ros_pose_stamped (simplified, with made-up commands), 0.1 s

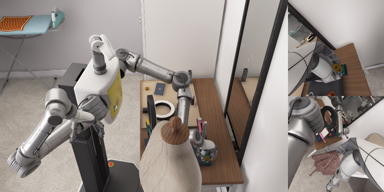R 129 -428 570, -3 -22 -97, 76 63 -17, 104, tips 9 -10 133, 25 112 135, 7 113 135, -11 113 131. L 660 -119 152, -2 0 -100, -86 -51 2, 24, tips 15 -30 134, 26 -69 136, 7 -72 135, -11 -43 71. Base. Camera 588 -1190 1515, -19 73 -65, 98 22 -4
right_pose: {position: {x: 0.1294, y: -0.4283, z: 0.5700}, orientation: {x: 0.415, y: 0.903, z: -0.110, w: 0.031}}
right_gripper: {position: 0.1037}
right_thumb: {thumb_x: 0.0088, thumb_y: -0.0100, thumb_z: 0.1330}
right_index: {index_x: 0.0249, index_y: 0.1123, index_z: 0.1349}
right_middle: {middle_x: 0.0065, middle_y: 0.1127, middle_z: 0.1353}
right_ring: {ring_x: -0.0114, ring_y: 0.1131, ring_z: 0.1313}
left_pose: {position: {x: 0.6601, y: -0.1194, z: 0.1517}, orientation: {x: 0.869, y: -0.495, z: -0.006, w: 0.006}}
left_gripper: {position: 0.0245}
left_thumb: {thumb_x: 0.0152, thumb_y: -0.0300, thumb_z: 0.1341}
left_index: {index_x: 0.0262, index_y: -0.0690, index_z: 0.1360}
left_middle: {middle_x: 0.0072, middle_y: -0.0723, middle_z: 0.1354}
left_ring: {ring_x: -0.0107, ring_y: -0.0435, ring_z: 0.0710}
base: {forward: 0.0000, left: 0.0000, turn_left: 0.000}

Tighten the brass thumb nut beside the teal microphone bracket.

right_pose: {position: {x: 0.1293, y: -0.4275, z: 0.5702}, orientation: {x: 0.415, y: 0.903, z: -0.110, w: 0.031}}
right_thumb: {thumb_x: 0.0088, thumb_y: -0.0099, thumb_z: 0.1331}
right_index: {index_x: 0.0249, index_y: 0.1122, index_z: 0.1349}
right_middle: {middle_x: 0.0065, middle_y: 0.1127, middle_z: 0.1354}
right_ring: {ring_x: -0.0114, ring_y: 0.1130, ring_z: 0.1314}
left_pose: {position: {x: 0.6596, y: -0.1191, z: 0.1516}, orientation: {x: 0.820, y: -0.572, z: -0.007, w: 0.005}}
left_gripper: {position: 0.0089}
left_thumb: {thumb_x: 0.0155, thumb_y: -0.0306, thumb_z: 0.1340}
left_index: {index_x: 0.0260, index_y: -0.0658, index_z: 0.1357}
left_middle: {middle_x: 0.0072, middle_y: -0.0693, middle_z: 0.1349}
left_ring: {ring_x: -0.0106, ring_y: -0.0435, ring_z: 0.0711}
base: {forward: 0.0000, left: -0.0001, turn_left: -0.001}
